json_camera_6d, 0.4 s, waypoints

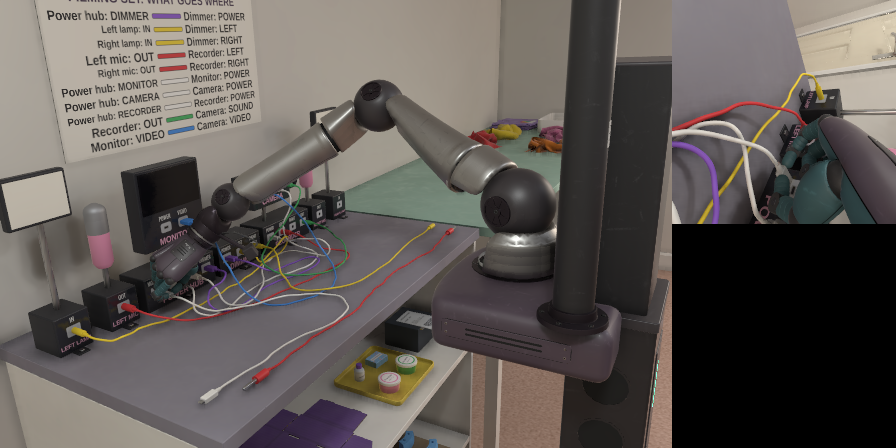R -346 148 1198, -41 70 58, -53 33 -78, 2, tips 18 34 106, 18 58 108, 6 45 63, -10 43 56, -22 42 51. Base. Camera 519, -5 -95 -30
{"arm": {"position": [-0.346, 0.148, 1.198], "rotation": [0.740, 0.630, -0.237, -0.531, 0.331, -0.780], "gripper": 0.002, "thumb": [0.018, 0.034, 0.106], "index": [0.018, 0.058, 0.108], "middle": [0.006, 0.045, 0.063], "ring": [-0.010, 0.043, 0.056], "little": [-0.022, 0.042, 0.051]}, "base": [0.000, 0.000, 0.000]}

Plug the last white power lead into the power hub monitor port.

{"arm": {"position": [-0.355, 0.144, 1.205], "rotation": [0.782, 0.585, -0.215, -0.474, 0.333, -0.815], "gripper": 0.000, "thumb": [0.018, 0.039, 0.104], "index": [0.019, 0.052, 0.105], "middle": [0.006, 0.044, 0.063], "ring": [-0.010, 0.043, 0.056], "little": [-0.022, 0.042, 0.051]}, "base": [0.000, 0.000, 0.000]}
